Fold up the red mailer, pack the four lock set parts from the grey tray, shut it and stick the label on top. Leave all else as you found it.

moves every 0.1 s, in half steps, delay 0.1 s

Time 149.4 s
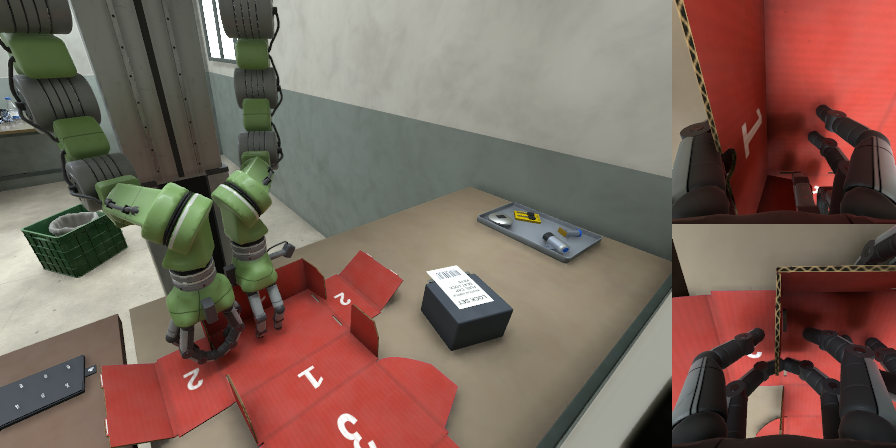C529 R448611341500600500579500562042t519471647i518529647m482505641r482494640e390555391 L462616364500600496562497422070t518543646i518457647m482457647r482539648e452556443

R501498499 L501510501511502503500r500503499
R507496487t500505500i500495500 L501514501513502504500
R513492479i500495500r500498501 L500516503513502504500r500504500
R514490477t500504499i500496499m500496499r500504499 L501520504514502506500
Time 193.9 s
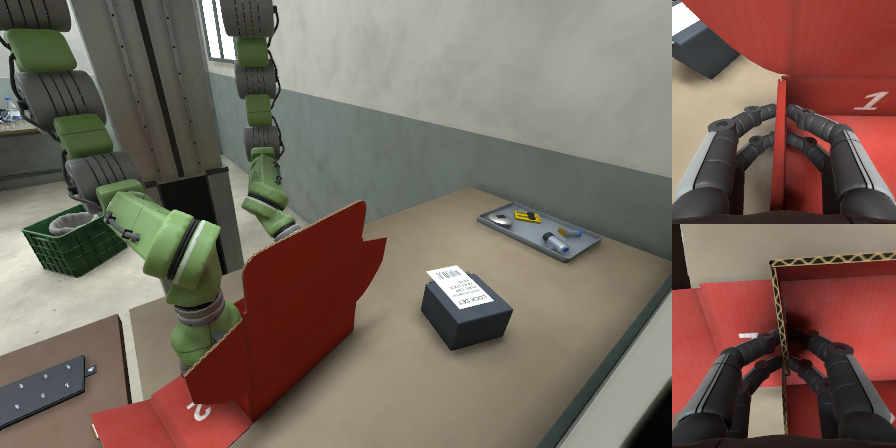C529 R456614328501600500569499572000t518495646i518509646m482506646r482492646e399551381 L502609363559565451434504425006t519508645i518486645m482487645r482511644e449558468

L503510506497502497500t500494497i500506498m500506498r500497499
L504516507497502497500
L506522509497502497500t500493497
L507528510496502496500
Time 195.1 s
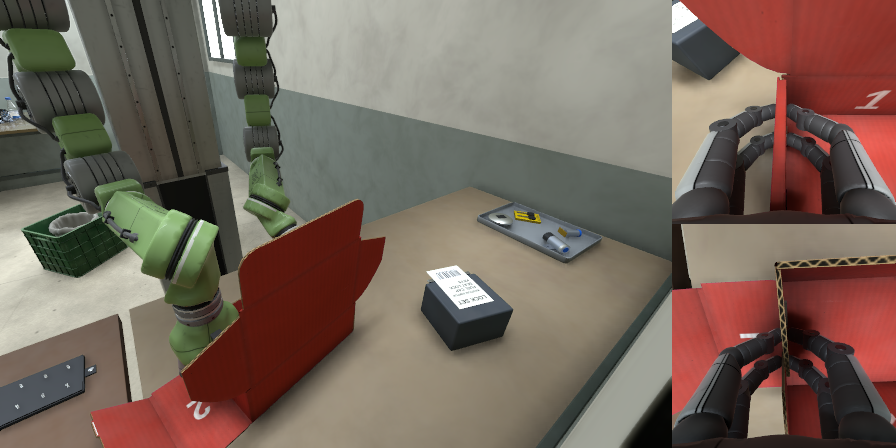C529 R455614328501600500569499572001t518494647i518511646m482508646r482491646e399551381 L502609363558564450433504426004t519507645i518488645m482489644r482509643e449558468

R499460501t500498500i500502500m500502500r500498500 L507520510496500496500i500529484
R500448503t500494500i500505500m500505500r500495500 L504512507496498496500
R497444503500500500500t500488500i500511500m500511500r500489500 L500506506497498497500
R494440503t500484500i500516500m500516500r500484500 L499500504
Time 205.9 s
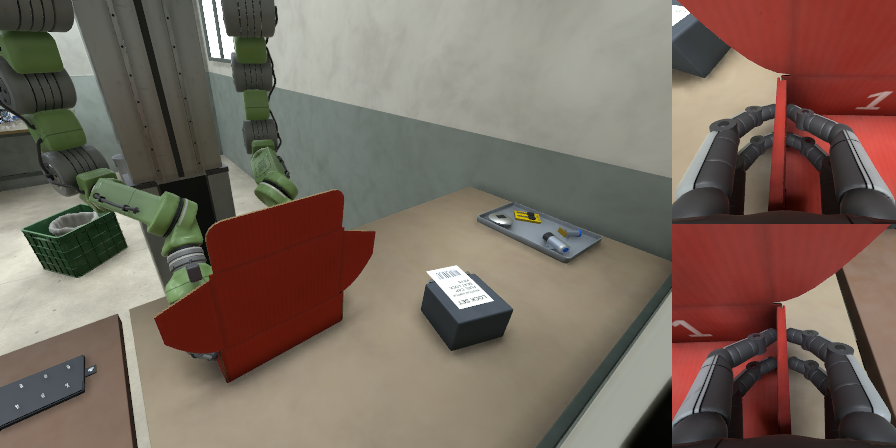C529 R451609337541567438418497443006t518487645i518508645m482511642r482484643e359558413 L498609371548565441420505441003t519507645i518488644m482489644r482508643e445556481

R501500504497504503500t500504498i500491496m500501500r500499500 L496494499t500499500i500502500m500502500r500499500
R503498503497506506500 Lt500501500i500499500m500499500r500501500
Lt500501500i500499500m500499500r500501500
R501498501 L499498499t500502499i500499499m500500499r500502499
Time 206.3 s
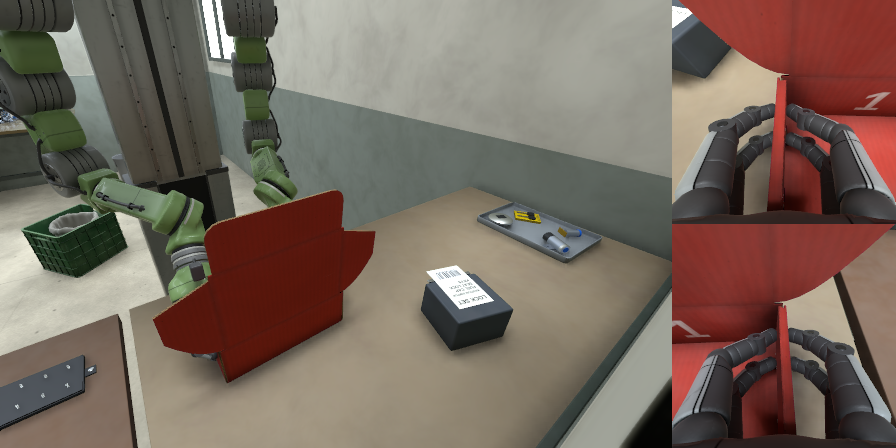C529 R451609337537567436416495446006t518487645i518509645m482512642r482483643e360558412 L497609371548565441420505440007t519509645i518485646m482486646r482509644e445556481

Lt500503500i500499499m500499499r500503500
Rt500504499 Lt500511501i500492500m500492500r500510502
Rt500507499i500487496m500498500r500503500 Lt500517501i500484500m500484500r500517502
Rt500506499i500490497m500500501r500500501 L499498501t500518501i500480501m500480501r500519503
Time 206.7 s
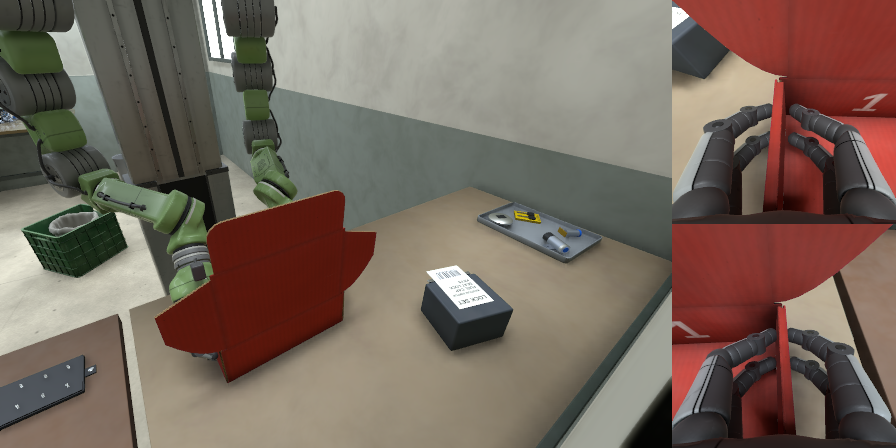C529 R452609337537567436416495446006t518486645i518508645m482512643r482483644e360558412 L497609371548565440420504440025t519519646i518478646m482478646r482518645e445556481

Rt500505499i500492498m500502502r500498501 Li500488501m500488501
Rm500502501 Lt500506500i500497501m500496501
Lt500503500
Rt500507497i500490495m500498499r500502499
Ri500489495
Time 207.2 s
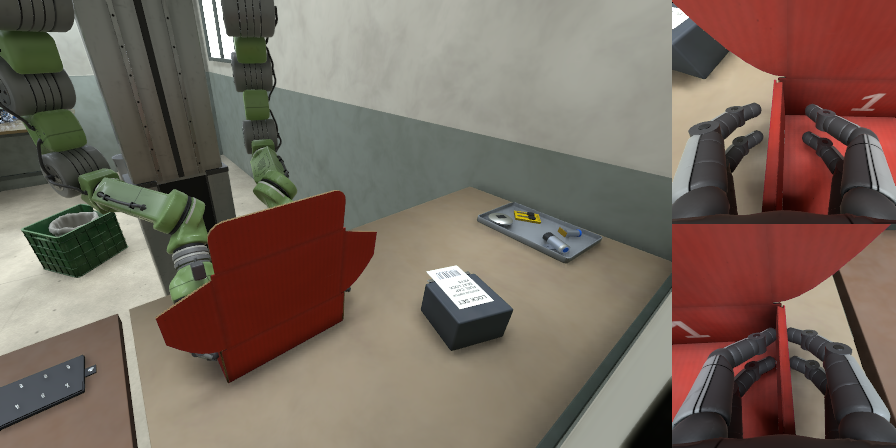C529 R452609337537567435416495446006t518486646i518508646m482512643r482482644e360558412 L497608371548565440420504440048t519532646i518468647m482468647r482531647e445556481

Rt500509497i500487495m500496499r500504499
Ri500488495
hold
Rt500509497i500486494m500497499r500503499
Rt500511496i500483492m500495498r500506498
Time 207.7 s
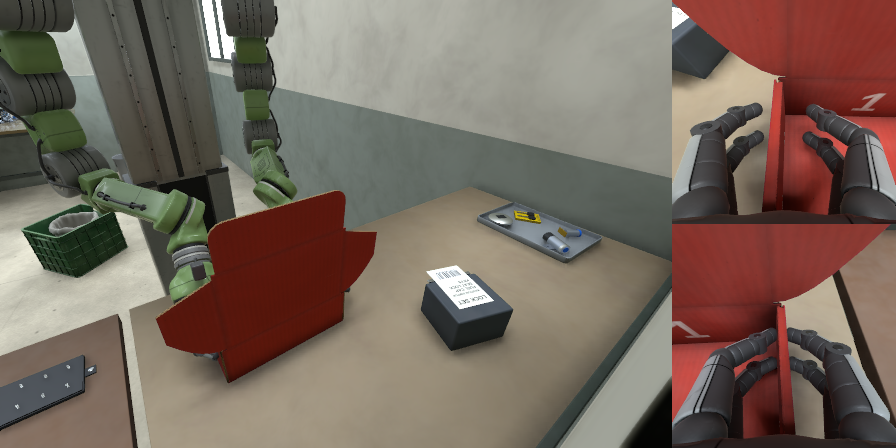C529 R452609337537567435416495446005t518487646i518508646m482510643r482484644e360558412 L497608371548565440420504440048t519532646i518468647m482468647r482531647e445556481

Rt500513495i500481491m500493497r500508497
R497500500r500507498
hold
Rm500495498r500505498
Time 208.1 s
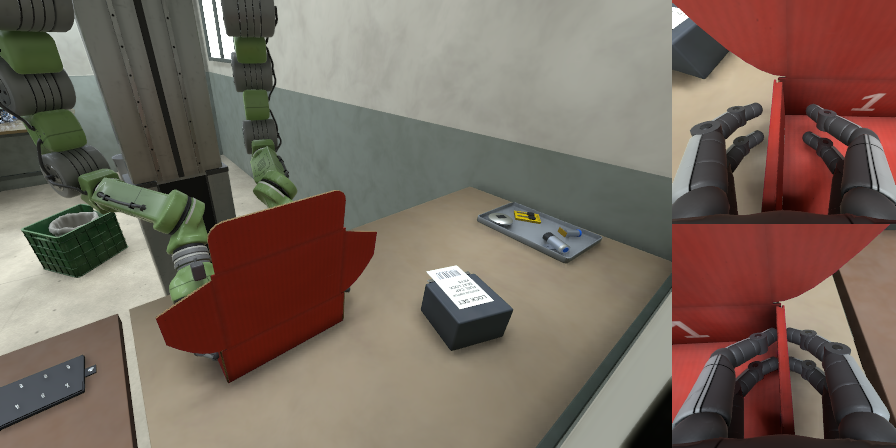C529 R452609337537567435416495446004t518487646i518507646m482508642r482486643e360558412 L497608371548565440420504440048t519532646i518468647m482468647r482531647e445556481

hold
R499500501
Rt500512495i500483492m500496498r500504498
R499502501t500511496i500484493m500497499r500503499
R497504500499498499500t500510496i500485493m500498499r500502499
R497508500
R494514500497498497500t500511495i500484492m500496498r500504498
R493520499t500512495i500482491m500495498r500506498
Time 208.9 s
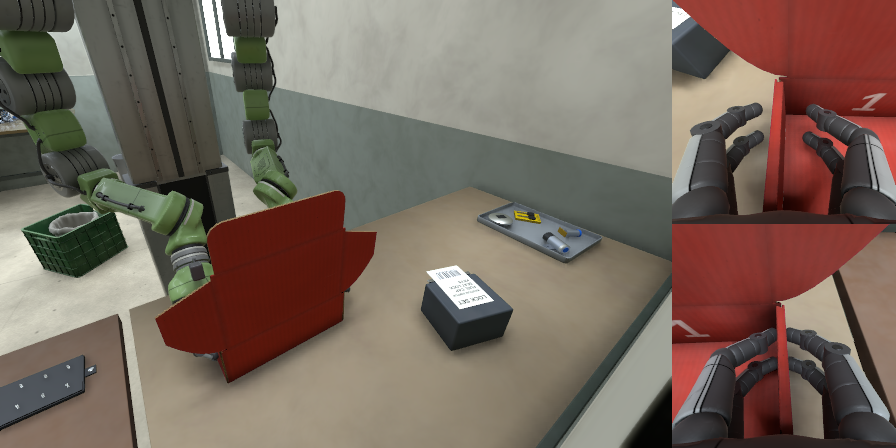C529 R451609337539565435417495445004t518487646i518507646m482508642r482486643e359558413 L497608371548565440420504440048t519532646i518468647m482468647r482531647e445556481

R490526496497498497500m500494498
R489532497496498499500r500506498
R487536496496498499500m500495498
R487536496494498497500 L500502497501500501500
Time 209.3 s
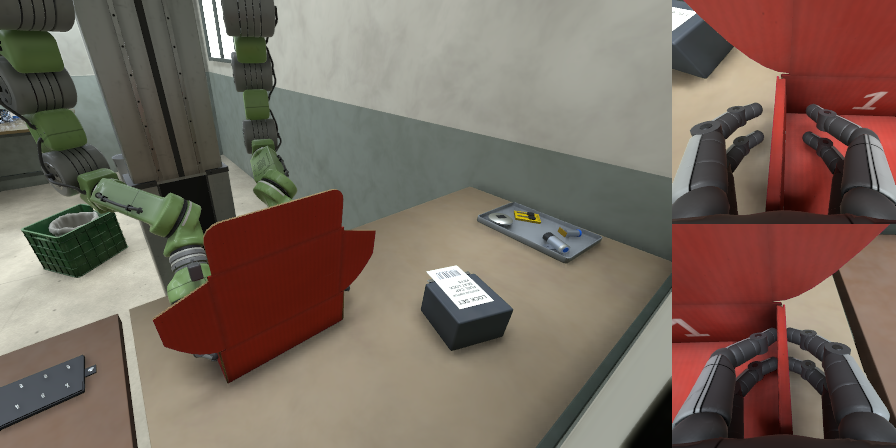C529 R451609337540565435417495444004t518488646i518507646m482508642r482486643e359558413 L497608372548564440420504440048t519532646i518468647m482468647r482531647e445556481

R487536496
hold
hold
R490528496494500497500 L500478494
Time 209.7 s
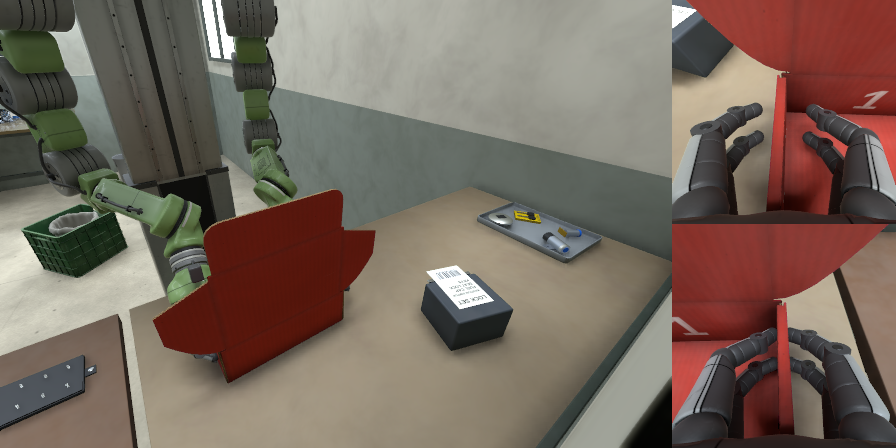C529 R451610337540565435417496444004t519488646i518508646m482508642r482486643e359559413 L497608372547565441420504440048t519532646i518468647m482468647r482531647e445556481

R492522497496500499500t500514493i500479489m500492496r500509497 L501454496
R493516499496500499500t500515493i500478489m500491496r500510497 L501434499
R494510500496500499500i500478488r500510496 L501426507501500501500
R496506499497500500500 L506426531513500513500
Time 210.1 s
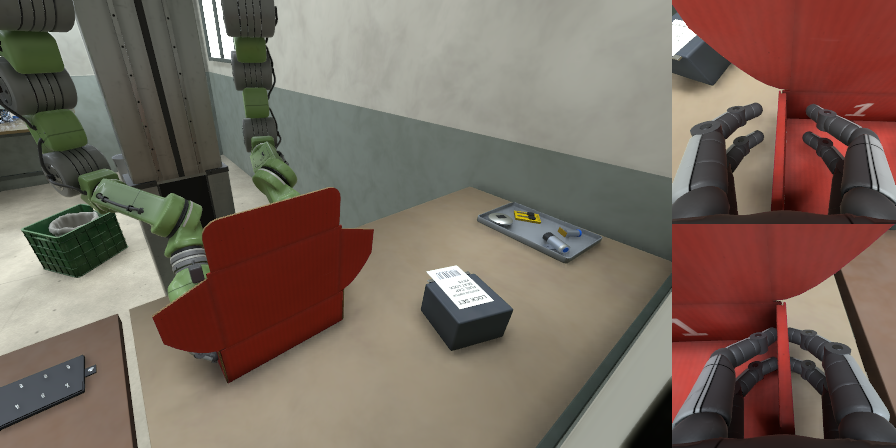C529 R451610337539566436417495445004t519488646i518507646m482508642r482486643e359559413 L497600372547565441420504440048t519532646i518468647m482468647r482531647e444555482

R497502500 L511432554527502524500
R499498501500502500500 L528438568535502521500
R500496503 L551444574537500511500
Rt500513495i500481491m500494497r500507498 L573452571537496503500
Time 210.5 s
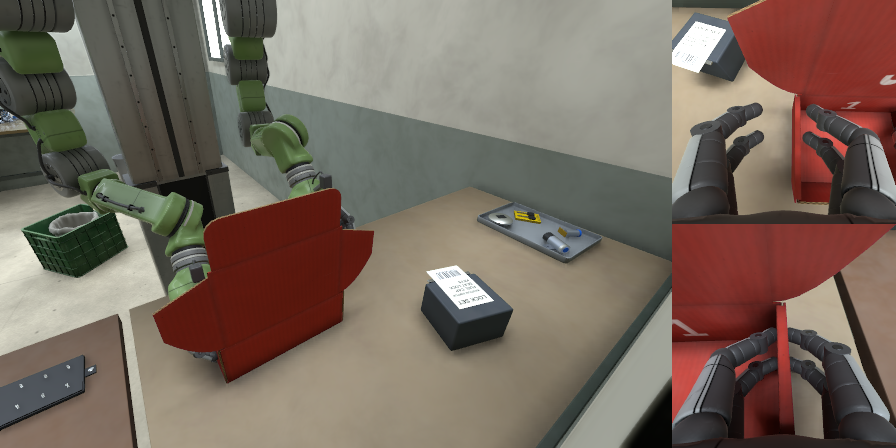C529 R451609337537567436416495446004t519488646i518507646m482508643r482487643e360558413 L501585383537580453419504442048t519532646i518468647m482468647r482532647e442549478

R501494501t500510496i500484493m500497499r500503499 L587456565537494497500
L588458560535496493500
Rm500496498 L579462554531496492500
L559472543524496493500
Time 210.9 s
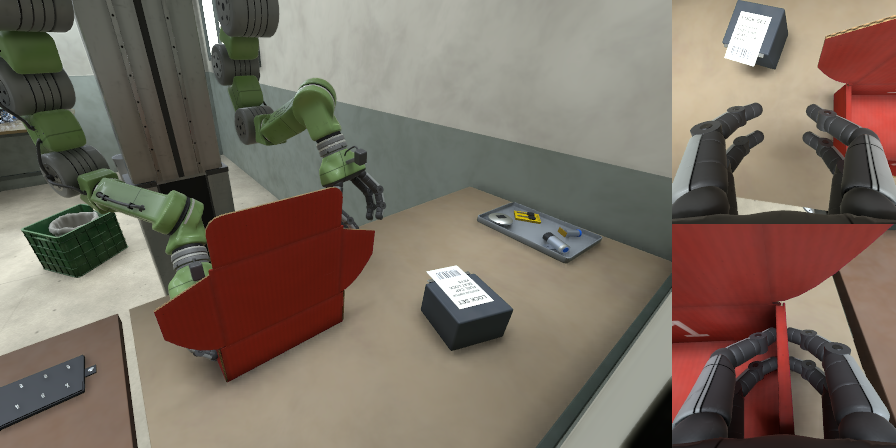C529 R451609337538566435416495446004t519487646i518508646m482509643r482486643e359558413 L516577396539588472420518443048t519532646i518468647m482468647r482532647e446546470

L540482528518498496500
L520492514
L506496506
hold
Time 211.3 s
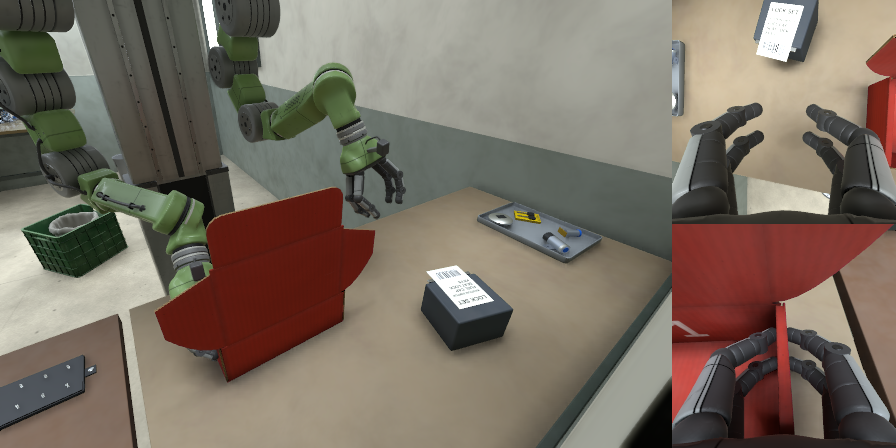C529 R451609337538566435416495446004t519487646i518508646m482509643r482486643e359558413 L526573402542589484421527445048t519532646i518468647m482468647r482532647e450543465

hold
hold
B500503500
B500509499
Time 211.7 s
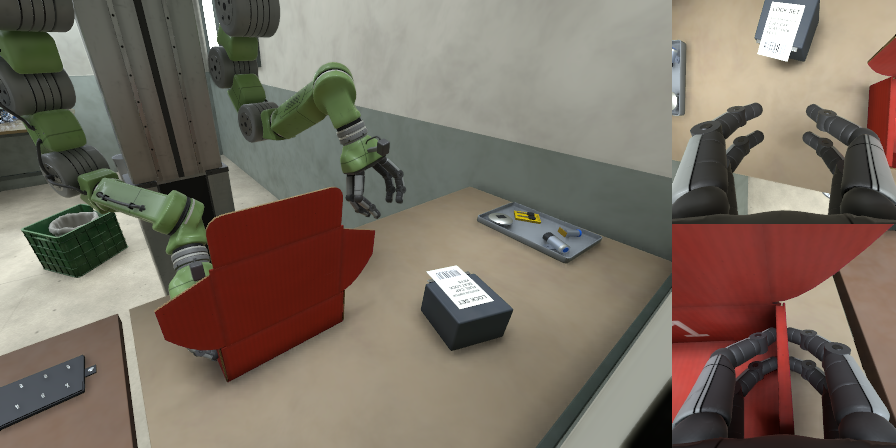C529 R451609337538566435416495446004t519487646i518508646m482509643r482486643e359558413 L526572402542589484421527445048t519532646i518468647m482468647r482532647e450543465

B500516498
B500522497
B500528497
R504498504 B500534496
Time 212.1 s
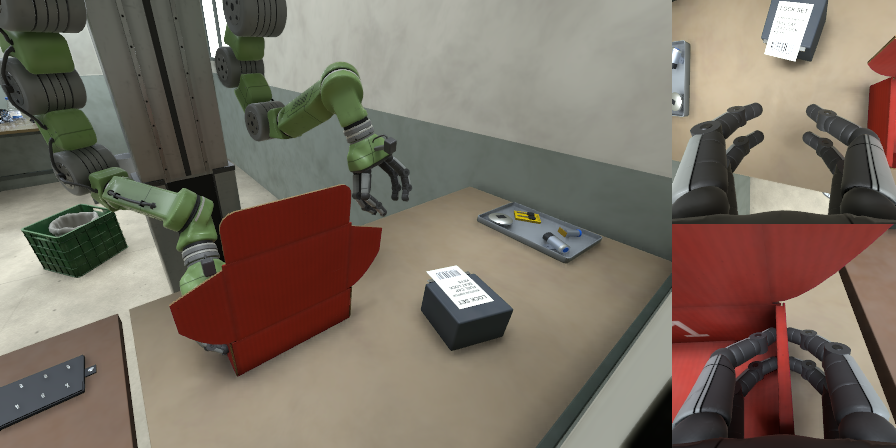C529 R456609341537566435416495446004t519487646i518508646m482509643r482486643e364558416 L531572405542589484421528445048t519532646i518468647m482468647r482532647e455543469

B500540495
B500545494
B500549494
B500553493
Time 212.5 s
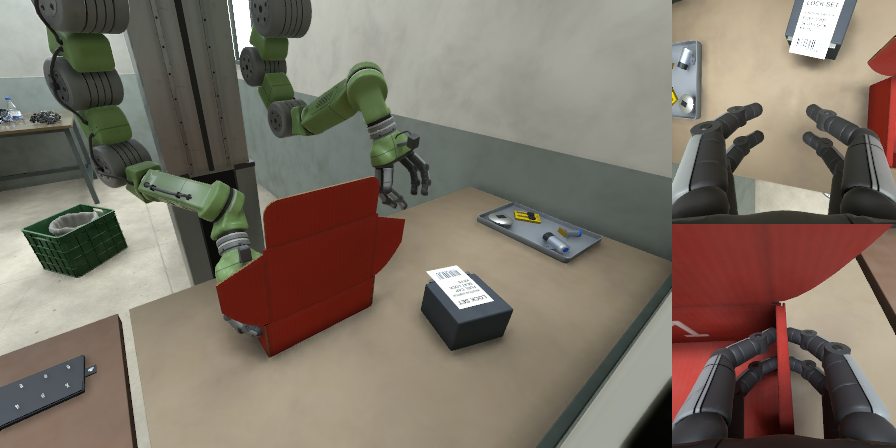C529 R468609351536566435415495448004t519487646i518508646m482509643r482486643e376558426 L544572414542589484420528446048t519532646i518468647m482468647r482532647e468543478

B501557493
B501561492
B500564492
B500566492
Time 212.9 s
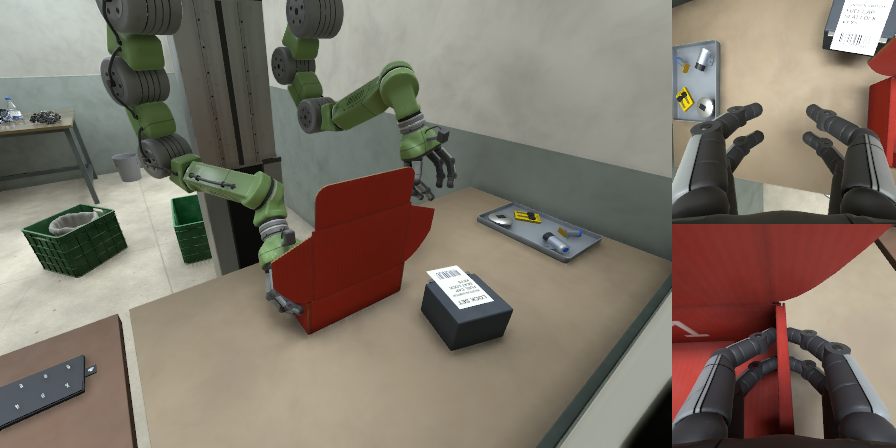C529 R486609364535566434414495449004t519487646i518508646m482509643r482486643e395558441 L563572426542589483419528448048t519532646i518468647m482468647r482532647e488543490

B500567492
B500567491
B500568491
B501567492
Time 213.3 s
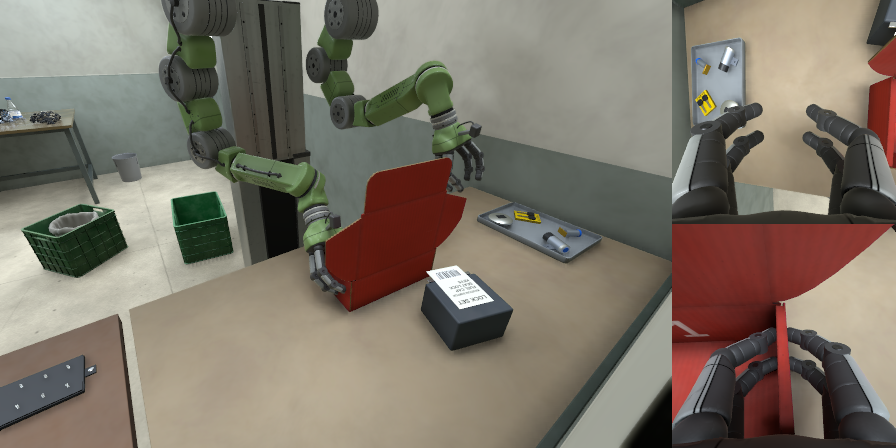C529 R509609381533566433412495452004t519487646i518508646m482509643r482486643e423558462 L588573440541589481418527450048t519532646i518468647m482468647r482532647e517543509

B501567492
B500565492
B500563492
B500559492
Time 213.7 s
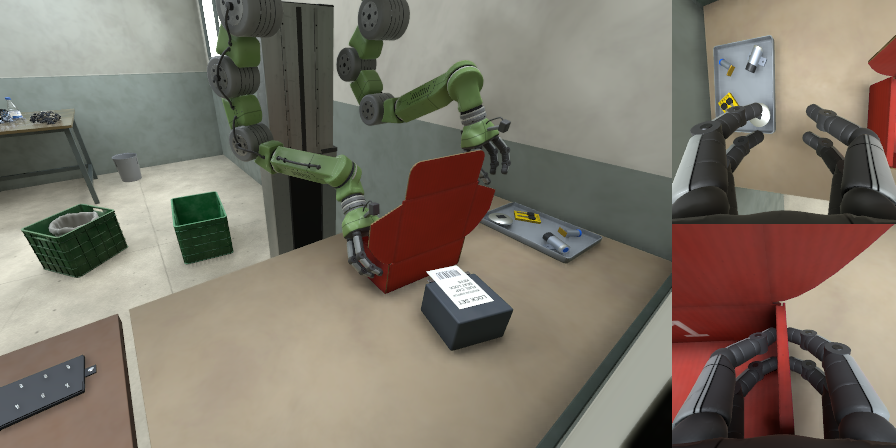C529 R527609393532566432412495454004t519487646i518508646m482509643r482486643e440558474 L607573451540589481417527452048t519532646i518468647m482468647r482532647e535543519

B500556493
B500552494
B500548494
B500543494
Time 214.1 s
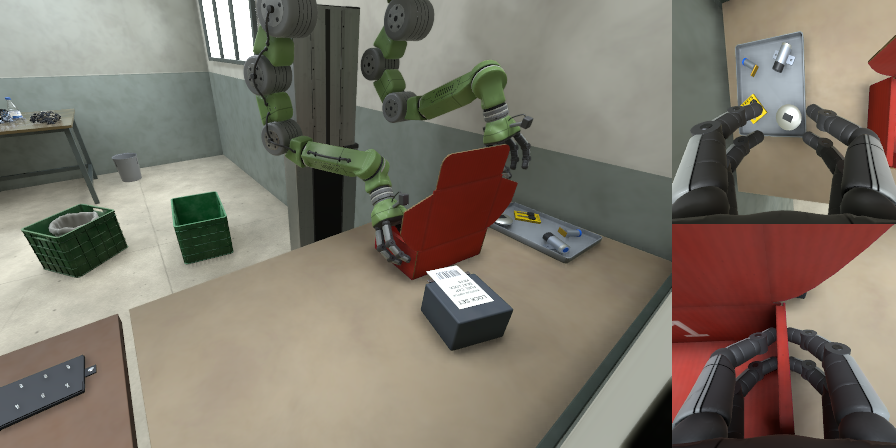C529 R546609405530566431410495456004t519487646i518508646m482509643r482486643e463558490 L628573462540589480415527454048t519532646i518468647m482468647r482532647e560543533

B500538495
B501531496
B500526497
B500520498
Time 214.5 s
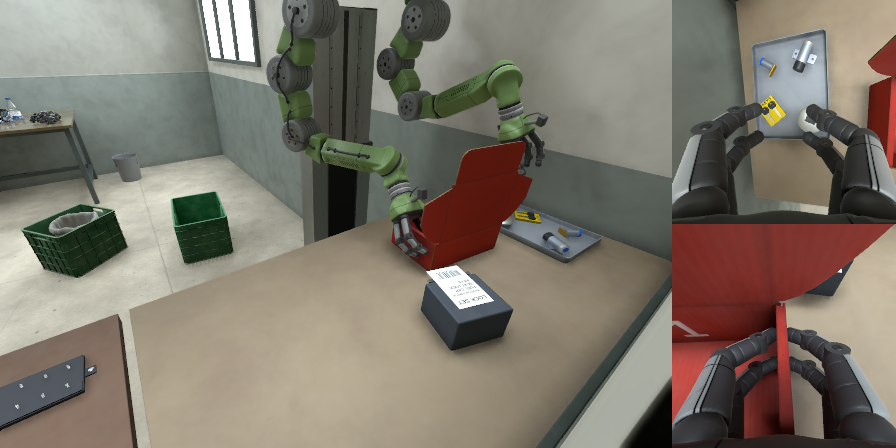C529 R556609411529566431410495457004t519487646i518508646m482509643r482486643e473558497 L638573467540589479415527455048t519532646i518468647m482468647r482532647e570543538

B500513498
L496498501 B500506499
hold
hold
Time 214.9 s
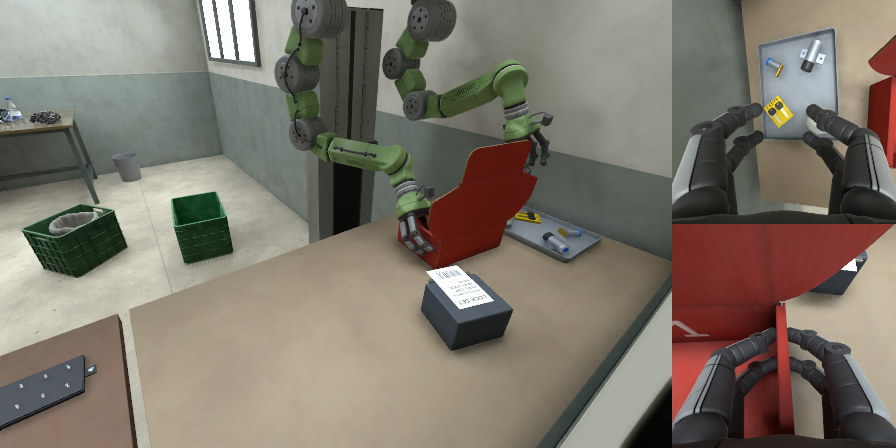C529 R560609414529566431410495457004t519487646i518508646m482508643r482486643e478558500 L642573469540589479415527455048t519532646i518468647m482468647r482532647e575543541

hold
hold
hold
Rt500510496i500485493 L503500503499496501500i500501500m500501500r500499500
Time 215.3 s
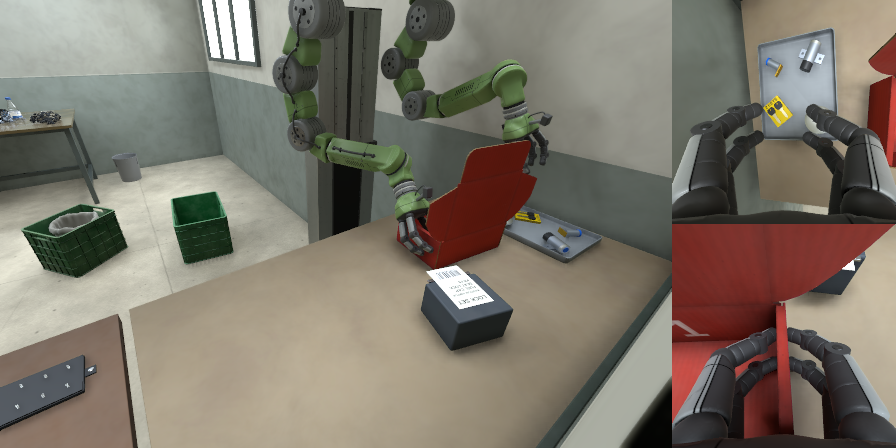C529 R559609413529566431410495457004t519487646i518508646m482508643r482486643e478558500 L641573468540589479415527455048t519532646i518468647m482468647r482532647e575543541

Rt500505498i500493497m500498499r500502499 L506504497491478508500t500495500i500505500m500505500r500495500
Rt500499500i500500501m500501500r500499500 L510508493483456514500
Ri500501500 L516514487476434521500i500505500m500505500r500495500
Rt500499500i500502500m500502500r500498500 L521518485472418525500i500504499m500504499r500496499
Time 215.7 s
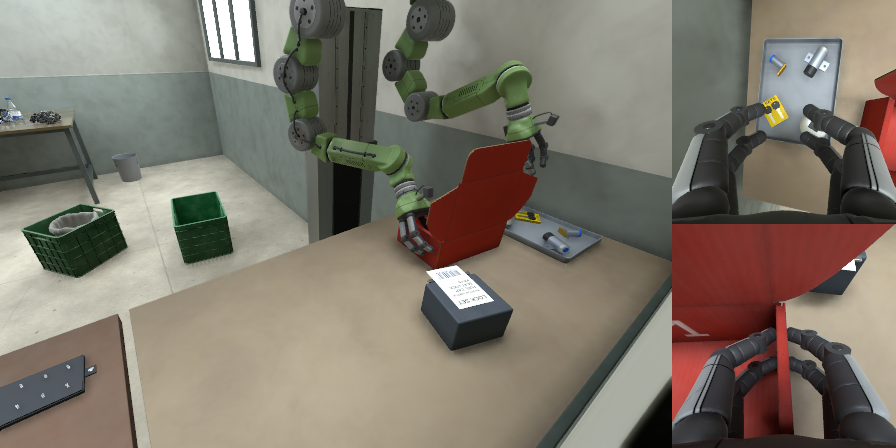C529 R559609413529566431410495457007t519486647i518509647m482509643r482485644e478558500 L643574467538590480425517436040t519528646i518472647m482472647r482528647e576543539

Rt500498500i500502499m500502500r500498500 L524518482470408527500t500493498i500511497m500511497r500489497
Rt500497499i500503499m500503500r500497500 L524518482472406528500t500498499i500503499m500504499r500497499
Rt500491500i500514500m500512502r500489502 L524518482473406527500t500493499i500510498m500510498r500490498
Rt500486500i500519500m500519503r500482502 L524518485474404525500t500502502i500495502m500495502r500505502
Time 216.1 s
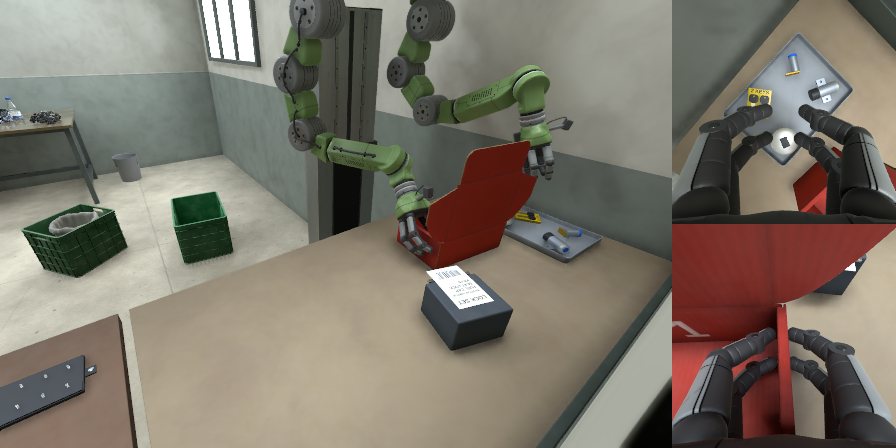C529 R559609413529566431410495457016t519482646i518514646m482514643r482481644e478558500 L649579463530594484489487401028t519523645i518479645m482479645r482520645e584546529

Rt500485500i500519500m500519503r500482502 L524518485476404524500
Rr500489501 L523520483476402524500t500504501
Rr500496501 L523520483479402521500
Ri500503500r500501500 L523518483482402521500m500499500
